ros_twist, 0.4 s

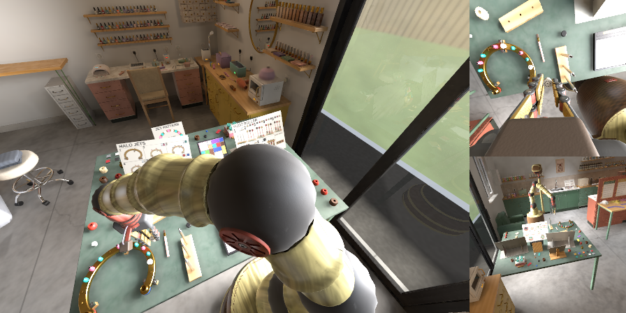R 378 345 293, 1 -1 -100, -19 -98 1, 19. Base. Camera 49 162 950, 64 -29 -72, -41 -91 0

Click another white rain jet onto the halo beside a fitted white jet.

twist: {linear: {x: -0.059, y: 0.178, z: -0.108}, angular: {x: 0.00, y: 0.00, z: 0.24}}
gripper: {position: 0.000}
cmd_vel: {linear: {x: 0.000, y: 0.000}, angular: {z: 0.000}}
